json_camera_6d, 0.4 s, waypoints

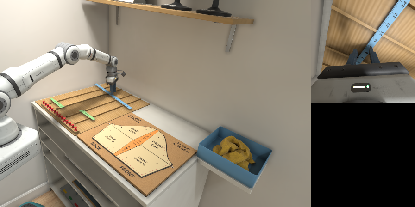R -303 -85 1466, -4 88 47, -18 46 -87, 35. Base. Camera 665, 10 -89 -45
{"arm": {"position": [-0.303, -0.085, 1.466], "rotation": [0.983, 0.120, -0.140, -0.180, 0.458, -0.871], "gripper": 0.035}, "base": [0.000, 0.000, 0.000]}

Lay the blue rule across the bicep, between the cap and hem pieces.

{"arm": {"position": [-0.302, -0.082, 1.462], "rotation": [0.778, 0.348, -0.522, -0.621, 0.303, -0.723], "gripper": 0.035}, "base": [0.000, 0.000, 0.000]}
